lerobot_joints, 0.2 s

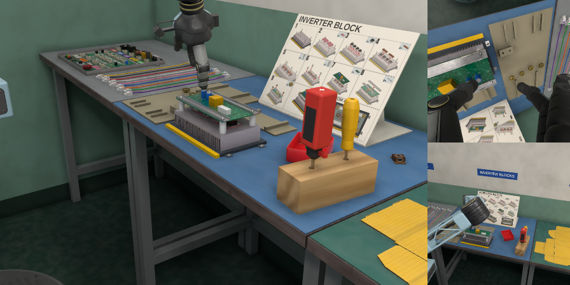R joints 78 55 78 117 -55 47 -41, 651 -161 146, 25 23 -94, 37 87 32, 83, tips 0 -56 176, 30 119 162, 0 50 178, -30 122 160. Torso joints 460. Base. Camera -87 -1140 457, 58 71 -40, 78 -63 0
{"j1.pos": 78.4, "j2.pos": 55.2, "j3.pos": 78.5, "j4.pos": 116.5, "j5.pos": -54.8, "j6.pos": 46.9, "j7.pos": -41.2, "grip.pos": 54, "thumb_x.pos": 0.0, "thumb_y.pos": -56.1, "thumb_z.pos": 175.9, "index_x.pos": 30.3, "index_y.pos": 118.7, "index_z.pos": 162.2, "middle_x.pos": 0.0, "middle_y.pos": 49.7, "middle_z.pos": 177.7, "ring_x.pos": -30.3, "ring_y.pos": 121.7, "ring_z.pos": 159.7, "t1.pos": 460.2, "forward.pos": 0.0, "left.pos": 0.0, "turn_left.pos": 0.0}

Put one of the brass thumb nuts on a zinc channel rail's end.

{"j1.pos": 76.6, "j2.pos": 56.7, "j3.pos": 80.1, "j4.pos": 114.3, "j5.pos": -55.2, "j6.pos": 50.7, "j7.pos": -48.2, "grip.pos": 42, "thumb_x.pos": 0.0, "thumb_y.pos": -46.1, "thumb_z.pos": 172.9, "index_x.pos": 30.3, "index_y.pos": 124.3, "index_z.pos": 156.5, "middle_x.pos": 0.0, "middle_y.pos": 38.7, "middle_z.pos": 166.7, "ring_x.pos": -30.3, "ring_y.pos": 124.8, "ring_z.pos": 156.7, "t1.pos": 461.3, "forward.pos": 0.0, "left.pos": 0.0, "turn_left.pos": 0.0}
